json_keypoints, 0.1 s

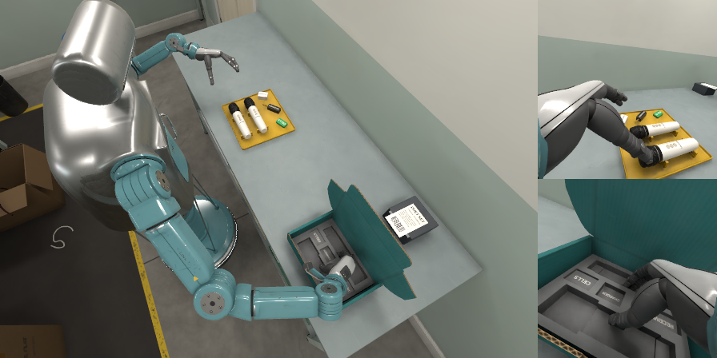R 480 -522 28, 0 40 -91, 100 6 2, 56, tips 16 9 124, 21 79 126, 4 79 125. L 418 295 165, 16 -75 -64, -98 -7 -16, 96, tips 15 12 123, 21 -106 124, 4 -106 125. Base. Camera 244 -614 939, 16 44 -88, 91 -40 -3
{"right": {"points": [480.7, -570.4, 138.2, 442.5, -524.1, 27.7, 517.9, -519.7, 29.3], "thumb": [15.7, 8.7, 124.5], "index": [21.4, 79.3, 125.6], "middle": [4.2, 79.3, 124.6]}, "left": {"points": [398.7, 385.6, 241.3, 360.6, 291.1, 155.4, 474.8, 299.2, 174.1], "thumb": [15.2, 11.9, 123.1], "index": [21.2, -105.6, 124.3], "middle": [4.1, -106.2, 125.3]}, "base": [0.0, 0.0, 0.000]}

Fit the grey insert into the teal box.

{"right": {"points": [480.9, -570.4, 137.4, 436.4, -524.4, 26.7, 524.2, -519.3, 28.6], "thumb": [15.7, 4.4, 124.5], "index": [21.4, 87.3, 125.7], "middle": [4.2, 89.3, 125.6]}, "left": {"points": [398.9, 385.5, 241.3, 360.7, 291.0, 155.4, 474.9, 299.1, 174.1]}}
